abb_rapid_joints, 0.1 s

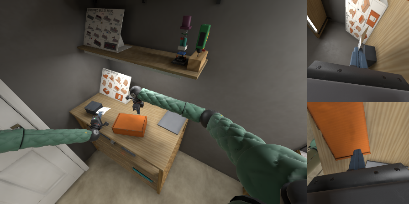R joints 55 21 -67 88 57 -96 -14, 803 3 166, 0 0 -100, 95 -31 0, 0. L joints 71 48 -120 95 -45 -64 46, 867 322 139, 100 -5 -3, -3 1 -100, 0. Torso joints 945. Base. Camera 151 -8 851, 74 -12 -66, -16 -99 0
T_ROB_R: MoveAbsJ [54.9,21.3,-67.1,87.9,56.7,-95.7,-13.7], vmax, fine, tool0;
T_ROB_R: g_MoveTo 0.0;
T_ROB_L: MoveAbsJ [70.9,48.2,-119.6,94.9,-45.2,-64.0,45.8], vmax, fine, tool0;
T_ROB_L: g_MoveTo 0.3;
Set_torso [944.8];
Set_base [0.0,0.0,0.0];

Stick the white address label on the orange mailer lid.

T_ROB_R: MoveAbsJ [54.9,21.3,-67.1,87.8,56.7,-95.6,-13.7], vmax, fine, tool0;
T_ROB_L: MoveAbsJ [69.6,46.3,-119.2,99.0,-42.5,-69.6,40.9], vmax, fine, tool0;
T_ROB_L: g_MoveTo 0.4;
